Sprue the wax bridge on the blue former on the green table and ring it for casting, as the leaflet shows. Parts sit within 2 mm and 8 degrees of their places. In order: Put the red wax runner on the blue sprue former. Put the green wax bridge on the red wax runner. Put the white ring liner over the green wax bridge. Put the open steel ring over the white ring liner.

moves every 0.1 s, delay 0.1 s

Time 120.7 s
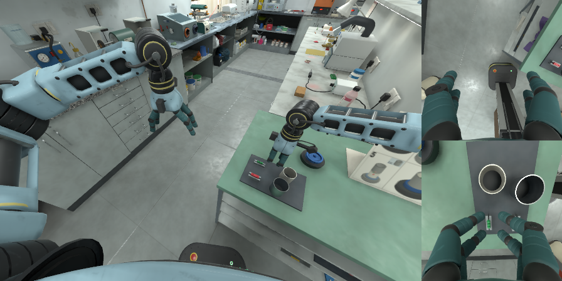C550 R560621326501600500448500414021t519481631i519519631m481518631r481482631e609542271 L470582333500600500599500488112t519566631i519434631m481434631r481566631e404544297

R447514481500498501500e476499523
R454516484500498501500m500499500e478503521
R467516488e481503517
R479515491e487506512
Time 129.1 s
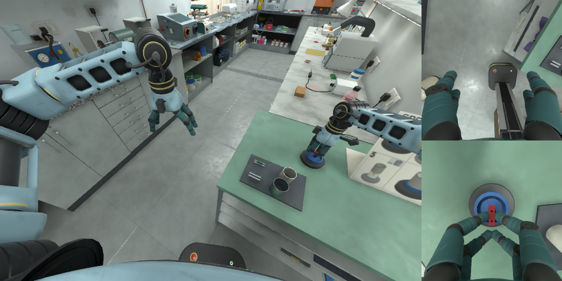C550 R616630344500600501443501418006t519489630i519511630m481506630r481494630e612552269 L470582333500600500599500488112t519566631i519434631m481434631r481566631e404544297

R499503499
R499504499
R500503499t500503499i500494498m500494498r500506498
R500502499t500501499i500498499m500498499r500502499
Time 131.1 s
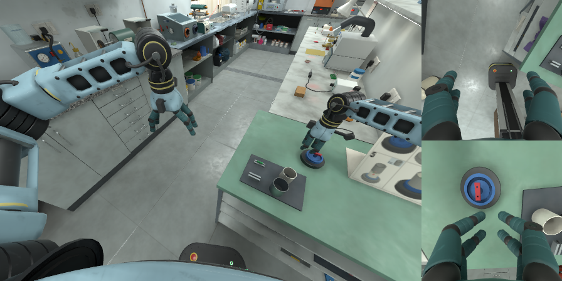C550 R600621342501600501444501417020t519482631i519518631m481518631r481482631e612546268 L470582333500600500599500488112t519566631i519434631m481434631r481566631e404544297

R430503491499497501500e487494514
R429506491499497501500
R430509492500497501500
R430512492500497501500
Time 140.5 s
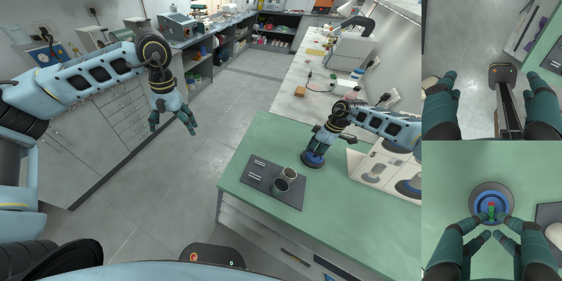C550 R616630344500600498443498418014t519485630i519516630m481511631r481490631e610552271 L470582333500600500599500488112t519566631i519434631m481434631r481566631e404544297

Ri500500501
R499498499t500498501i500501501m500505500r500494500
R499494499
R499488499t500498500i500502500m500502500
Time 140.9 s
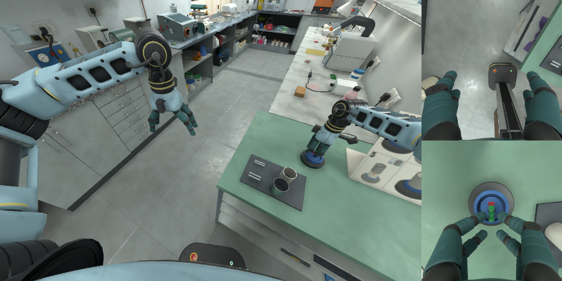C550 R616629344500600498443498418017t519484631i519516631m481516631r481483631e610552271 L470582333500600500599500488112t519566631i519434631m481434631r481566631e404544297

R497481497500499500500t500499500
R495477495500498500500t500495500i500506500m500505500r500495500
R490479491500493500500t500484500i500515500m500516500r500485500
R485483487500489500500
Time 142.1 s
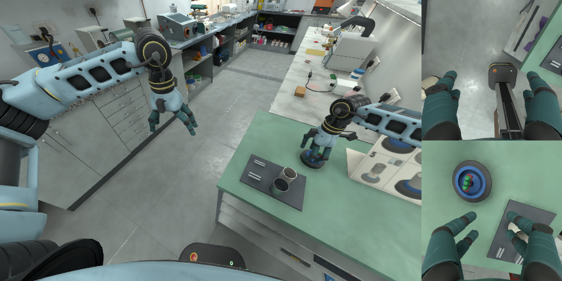C550 R599619331501600500485500401049t519467631i519532631m481533631r481467631e618545259 L470582333500600500599500488112t519566631i519434631m481434631r481566631e404544297

R470500476500478501500
R470501476500478501500
R470503476499478501500
R471505477499478500500e502498496
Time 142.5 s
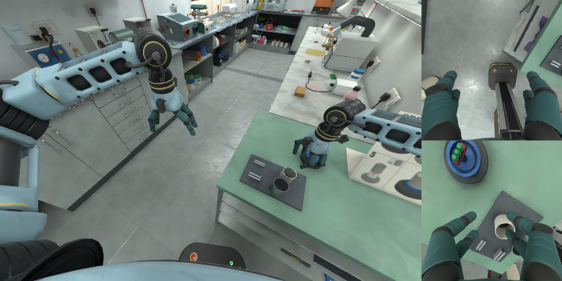C550 R589619324500600500510500400049t519467631i519532631m481533631r481467631e620546256 L470582333500600500599500488112t519566631i519434631m481434631r481566631e404544298

R474507479500479500500e500497499
R477508481500481500500e500499500
R482509486500486501500
R487510489
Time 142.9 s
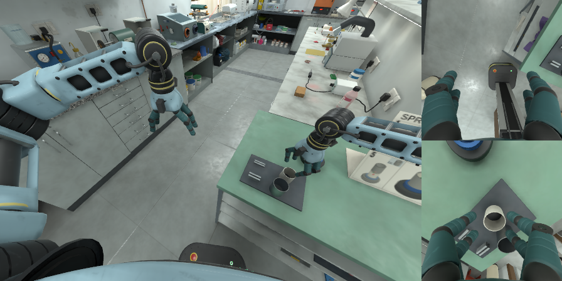C550 R582622318501600500531500405049t519467631i519532631m481533631r481467631e620545255 L470582333500600500599500488112t519566631i519434631m481434631r481566631e404544298

R493508493500496501500
hold
hold
R499500499
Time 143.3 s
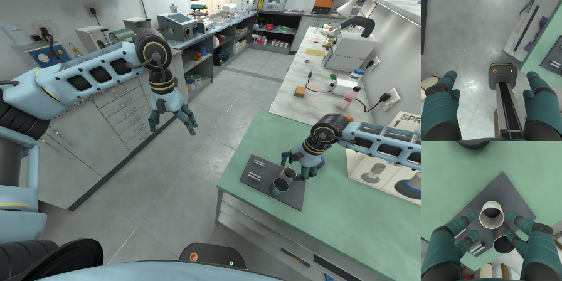C550 R580624317500600500534500406049t519467631i519532631m481533631r481467631e620546255 L470582333500600500599500488112t519566631i519434631m481434631r481566631e404544298

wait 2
R500506500
R501513500499499500500
R501518500
R501519500
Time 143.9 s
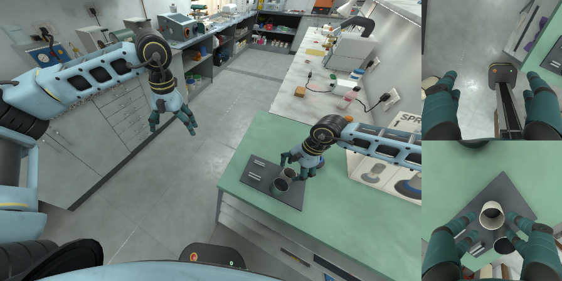C550 R580626317500600500534500406049t519467631i519532631m481533631r481467631e620547256 L470582333500600500599500488112t519566631i519434631m481434631r481566631e404544298

R500516499
R499512499t500501500i500499500m500499500r500501500
R499508499t500504499i500493499m500493499r500507499
Rt500501500i500499500m500499500r500501500
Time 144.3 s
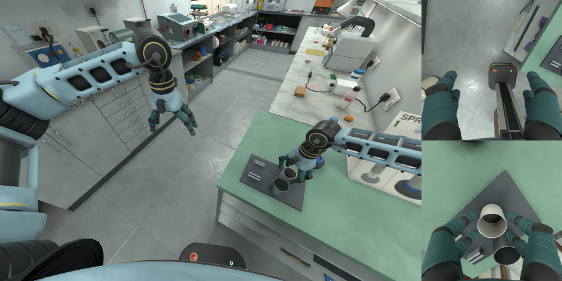C550 R580631317500600499535499406048t519468631i519532631m481533631r481468631e619549258 L470582333500600500599500488112t519566631i519434631m481434631r481566631e404544297

R500502499t500504499i500494499m500494499r500506499
Rt500500501i500501500m500501500r500499500
hold
Rt500504500i500496500m500496500r500504500
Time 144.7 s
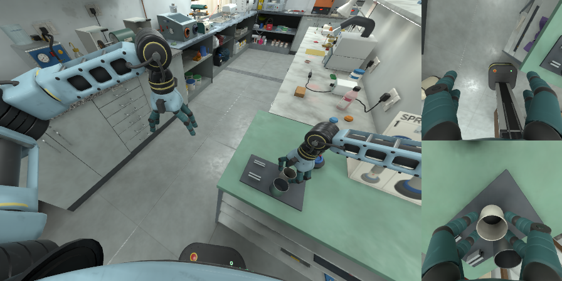C550 R580632317500600499535499406041t519471631i519528631m481528631r481472631e619549258 L470582333500600500599500488112t519566631i519434631m481434631r481566631e404544297

Rt500506499
hold
Rt500501500i500499500m500499500r500501500
Rt500503500i500494499m500494499r500506499
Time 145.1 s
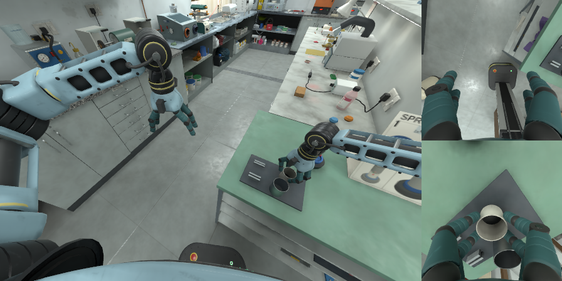C550 R580632317500600499535499406037t519473631i519527631m481527631r481473631e619549258 L470582333500600500599500488112t519566631i519434631m481434631r481566631e404544298

Rt500504499i500493498m500493498
R499498499
R499493499i500494499m500494499r500506499
R501487500i500495499
R507478503
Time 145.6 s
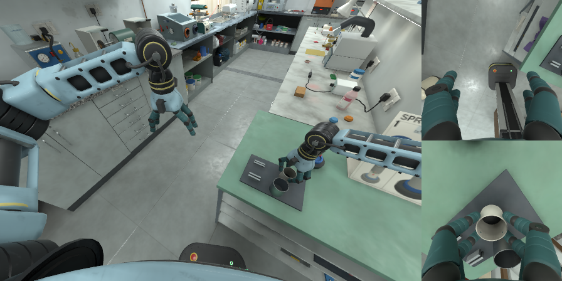C550 R580632317500600499535499406035t519474631i519525631m481526631r481474631e619549258 L470582333500600500599500488112t519566631i519434631m481434631r481566631e404544298

R515470508
R527466516
R539465523
R548469529
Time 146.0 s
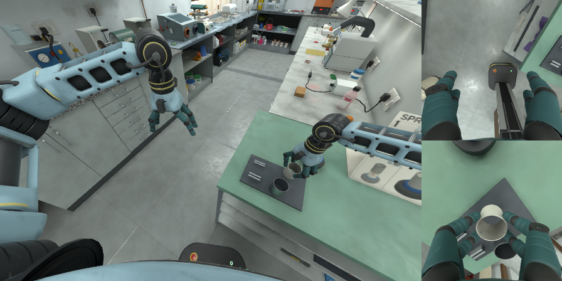C550 R586623320500600500535500406035t519474631i519526631m481526631r481474631e621546255 L470582333500600500599500488112t519566631i519434631m481434631r481566631e404544298

R554473532e495491507
R557478534e492493513
R558482534
R556488533
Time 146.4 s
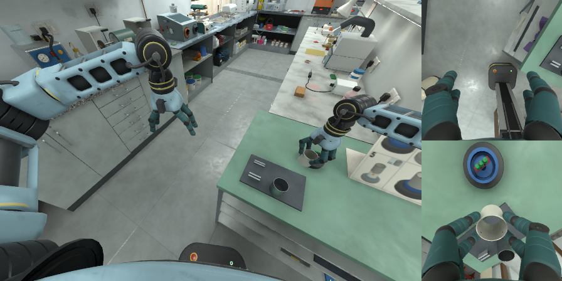C550 R603614331499600499535499406035t519474631i519526631m481526631r481474631e619544258 L470582333500600500599500488112t519566631i519434631m481434631r481566631e404544298

R551495529
R539502522
R526507515
R514506508
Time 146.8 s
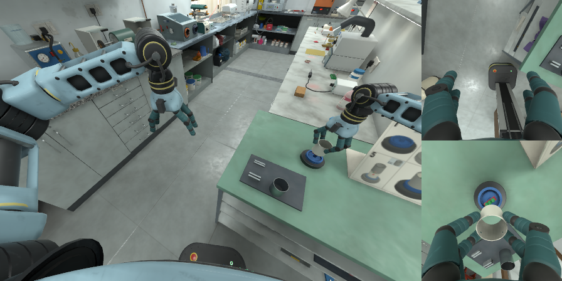C550 R618613339498600499535499406035t519474631i519526631m481526631r481474631e615546265 L470582333500600500599500488112t519566631i519434631m481434631r481566631e404544297

R506504503
hold
R500500499501500499500
R499500499
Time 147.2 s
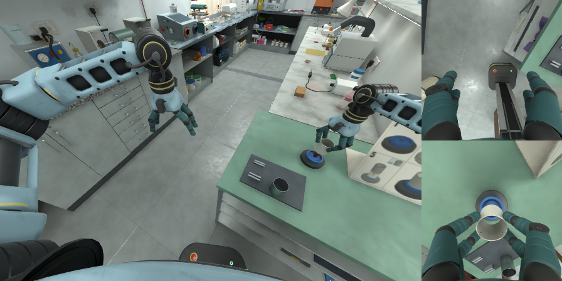C550 R621614341499600499535499406035t519474631i519526631m481526631r481474631e614547266 L470582333500600500599500488112t519566631i519434631m481434631r481566631e404544297

hold
R499500499
R499505498
R499511498499500501500
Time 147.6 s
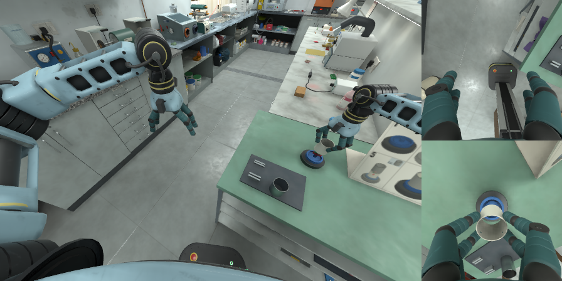C550 R621615341500600500535500406035t519474631i519526631m481526631r481474631e614547266 L470582333500600500599500488112t519566631i519434631m481434631r481566631e404544297

R499518498
R499522499
R499523499
R499522499
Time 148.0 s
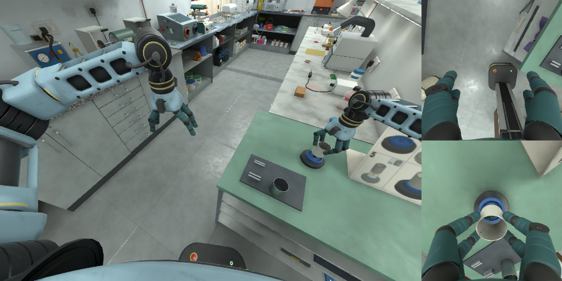C550 R621621341499600498535499406035t519474631i519526631m481526631r481474631e613549267 L470582333500600500599500488112t519566631i519434631m481434631r481566631e404544297

R499517498
R499513498
R499508498
R499506499
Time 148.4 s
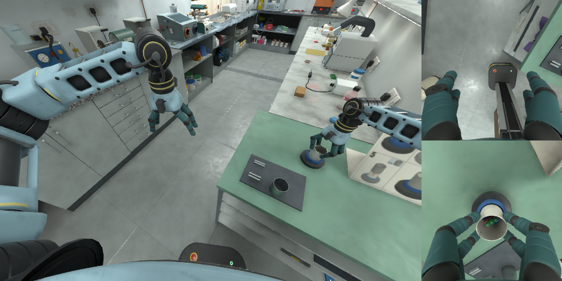C550 R620627341499600498535499406035t519474631i519526631m481526631r481474631e613551268 L470582333500600500599500488112t519566631i519434631m481434631r481566631e404544297

R500504499
R500503499
hold
hold
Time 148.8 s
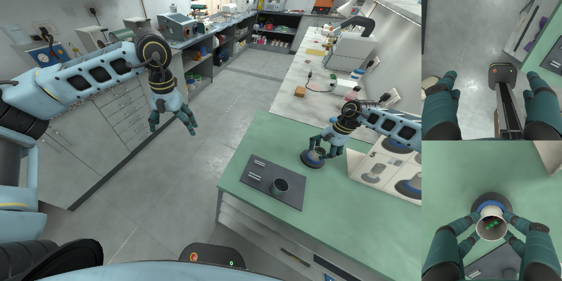C550 R621628341499600499535499406035t519474631i519525631m481526631r481474631e613552268 L470582333500600500599500488112t519566631i519434631m481434631r481566631e404544298

Rt500502500i500496499m500495499r500505499
Rt500501500i500499500m500498500r500502500
Rt500499500i500501500m500501500r500499500
Rt500497500i500503500m500503500r500497500
Rt500497500i500503500m500503500r500497500
R499500499
Rr500498500
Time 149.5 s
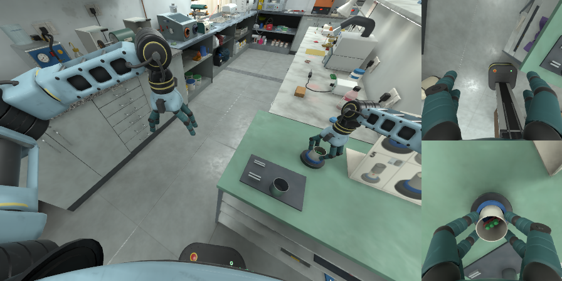C550 R621628341499600499535499406041t519471631i519528631m481529631r481471631e613552268 L470582333500600500599500488112t519566631i519434631m481434631r481566631e404544297

Rt500499500i500501500m500501500
R499498499t500496500i500504500m500504500r500496500
R499493499
R499487498
R495478496
R490471492t500497500i500503500m500503500r500497500
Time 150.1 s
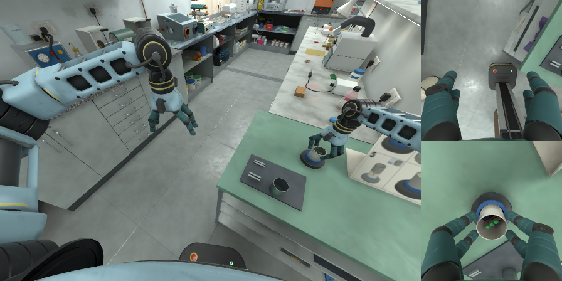C550 R620627341499600499535499406049t519467631i519532631m481532631r481468631e613552267 L470582333500600500599500488112t519566631i519434631m481434631r481566631e404544297

R477469483
R464472475
R453478467e514486473
R446484462500500500500e513489474
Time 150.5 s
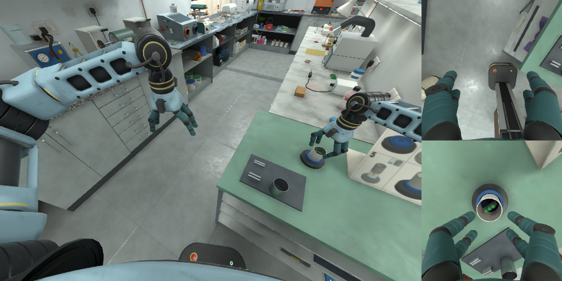C550 R613617336499600499535500406054t519465631i519534631m481535631r481465631e618546260 L470582333500600500599500488112t519566631i519434631m481434631r481566631e404544297

R442489459e511492476
R440493458
R440497458
R440501458
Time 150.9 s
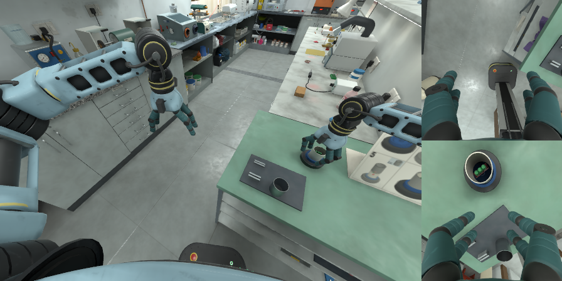C550 R596614324500600500535500406054t519465631i519535631m481535631r481465631e621544252 L470582333500600500599500488112t519566631i519434631m481434631r481566631e404544298

R441505458
R442509458
R447514461500500500500
R454519466e495500511
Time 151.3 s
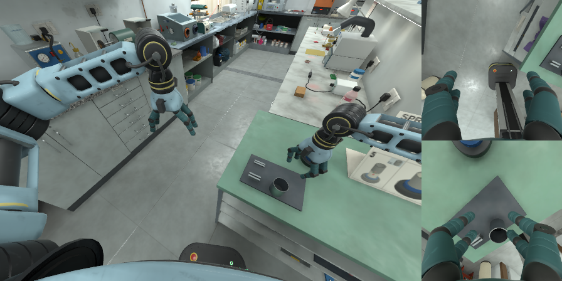C550 R578615312500600500535500406054t519465631i519535631m481535631r481465631e622545251 L470582333500600500599500488112t519566631i519434631m481434631r481566631e404544298

R466521475
R478519484
R488513491
hold
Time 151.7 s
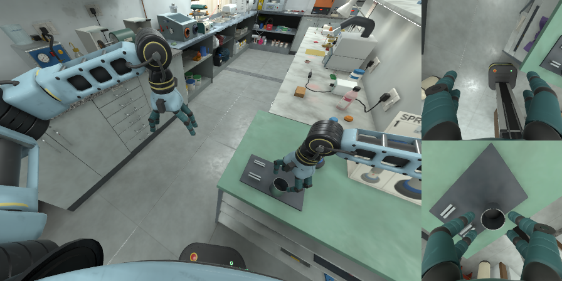C550 R567621305501600500535500406054t519465631i519535631m481535631r481465631e621545254 L470582333500600500599500488112t519566631i519434631m481434631r481566631e404544298

hold
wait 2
R500500499
hold
hold
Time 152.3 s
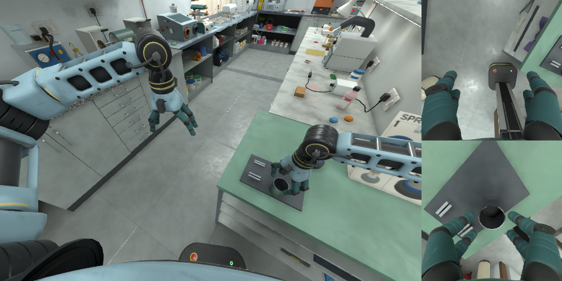C550 R567623304500600500535500406054t519465631i519535631m481535631r481465631e621545255 L470582333500600500599500488112t519566631i519434631m481434631r481566631e404544298

hold
R501500499
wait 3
R499506499
R499513499500499501500
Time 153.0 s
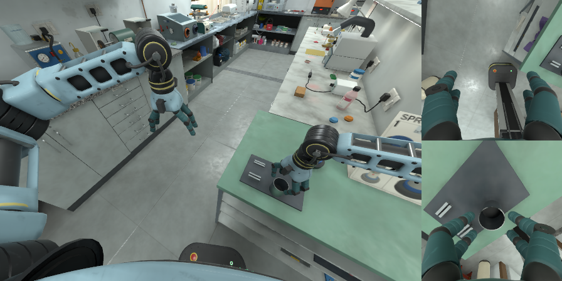C550 R567623304500600500535500406054t519465631i519535631m481535631r481465631e621546254 L470582333500600500599500488112t519566631i519434631m481434631r481566631e404544298

R500518499
R500518499
R500515499500500500500
R500512499t500501500i500499500m500499500r500501500
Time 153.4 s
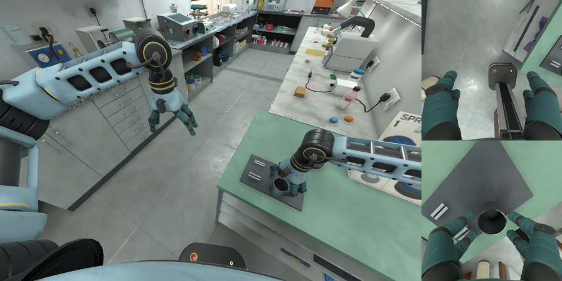C550 R567628304499600500535500407054t519465631i519535631m481535631r481465631e620547256 L470582333500600500599500488112t519566631i519434631m481434631r481566631e404544298

R500508499t500504500i500494500m500493500r500507500
Rt500500501i500499500m500499500r500501500
R499502499t500504500i500494500m500494500r500506500
Rt500501500i500501500m500501500r500499500
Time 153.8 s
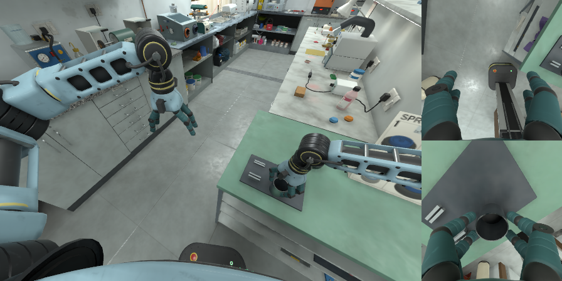C550 R567631304500600500535500406050t519466631i519532631m481532631r481468631e620548256 L470582333500600500599500488112t519566631i519434631m481434631r481566631e404544298

Rt500501500
Rt500505500i500495500m500495500r500505500
Ri500495500m500495500r500505500
Rt500505500m500495500r500505500
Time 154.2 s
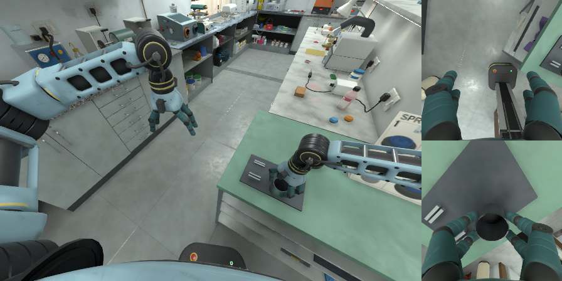C550 R567631304500600500535500406043t519471631i519529631m481530631r481471631e620548256 L470582333500600500599500488112t519566631i519434631m481434631r481566631e404544298

Rt500501500i500498500m500498500r500502500
Rt500504499i500493499m500493499r500507499
Rt500506499i500491498m500491498r500509498
R500499499
R500494499t500505499
R501488499
R506479503
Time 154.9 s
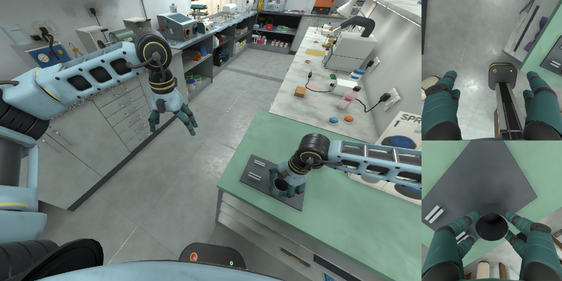C550 R567630304500600500535500406040t519472631i519528631m481528631r481472631e620548256 L470582333500600500599500488112t519566631i519434631m481434631r481566631e404544298

R513473508
R525469517
R535469524
R544471530e501492494
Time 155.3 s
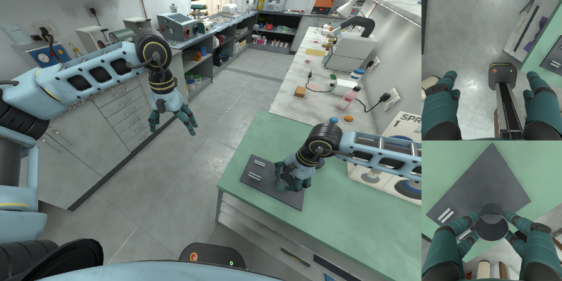C550 R573621309499600500535500406040t519472631i519528631m481528631r481472631e622546252 L470582333500600500599500488112t519566631i519434631m481434631r481566631e404544298

R549474533
R552477535
R553480536
R554482537
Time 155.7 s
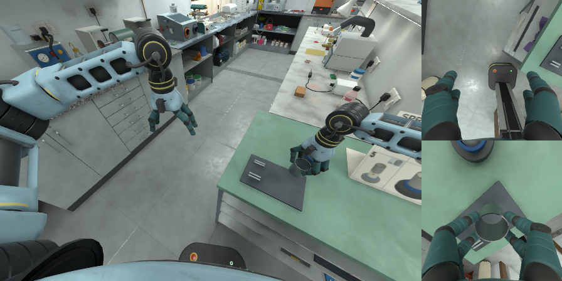C550 R589614320499600499535500406040t519472631i519528631m481528631r481472631e622544251 L470582333500600500599500488112t519566631i519434631m481434631r481566631e404544298

R555484537
R555487537
R554490536
R550494534
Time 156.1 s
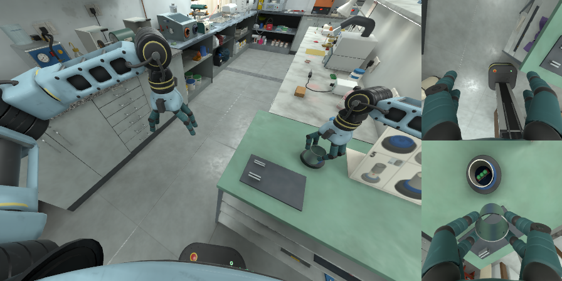C550 R607609331498600499535500406040t519472631i519528631m481528631r481472631e619544257 L470582333500600500599500488112t519566631i519434631m481434631r481566631e404544297

R545498530
R534503523
R523506515
R512506508
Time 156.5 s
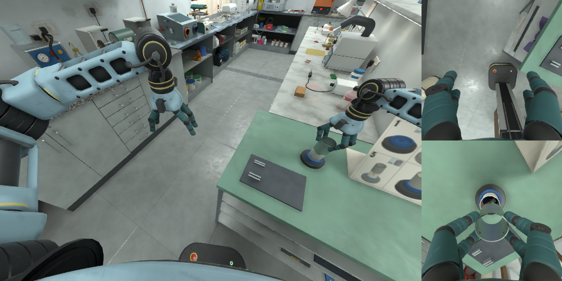C550 R618609339498600499535500406040t519472631i519528631m481528631r481472631e616545262 L470582333500600500599500488112t519566631i519434631m481434631r481566631e404544297

hold
hold
hold
hold
hold
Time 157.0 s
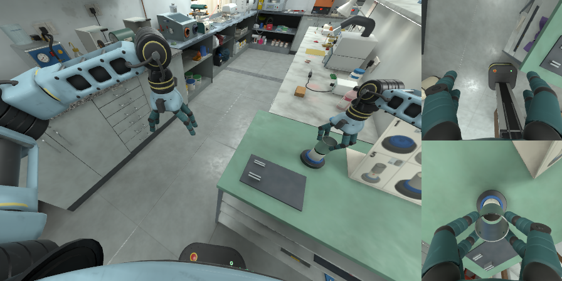C550 R621611341499600500535500406040t519472631i519528631m481528631r481472631e615546265 L470582333500600500599500488112t519566631i519434631m481434631r481566631e404544297

hold
R499498499
R498498499
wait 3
R496500497502499495500
R492502495504499491500e504493493
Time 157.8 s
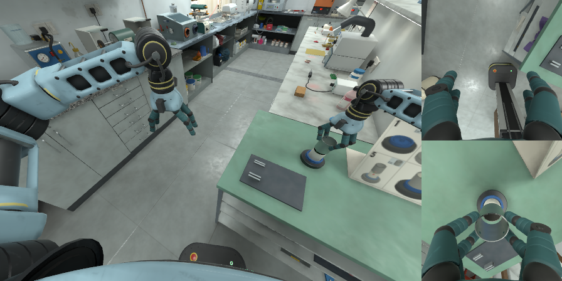C550 R620611341500600500535500406040t519472631i519528631m481528631r481472631e615545264 L470582333500600500599500488112t519566631i519434631m481434631r481566631e404544297

R491504494504499489500
R491504495504499490500
R494504497
R497504498
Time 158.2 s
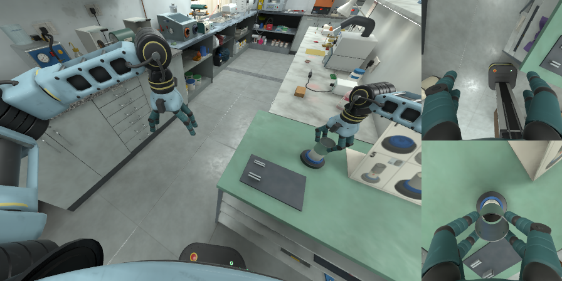C550 R618612340511599504536500407040t519472631i519528631m481528631r481472631e616544262 L470582333500600500599500488112t519566631i519434631m481434631r481566631e404544297

R500503500501500499500
R502502500
R504502500499500503500
R505502500498500506500
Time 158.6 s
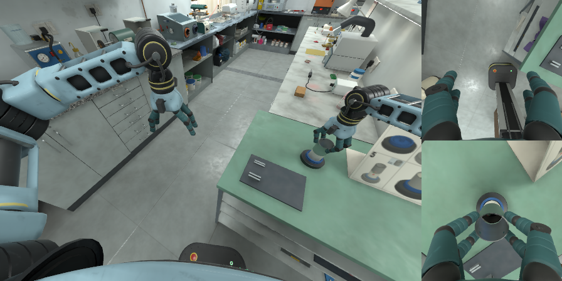C550 R619614340512599505536500407040t519472631i519528631m481528631r481472631e616544262 L470582333500600500599500488112t519566631i519434631m481434631r481566631e404544297

R504504501497500508500
R504505501497500508500
R503506501498500507500
R502506500498500506500
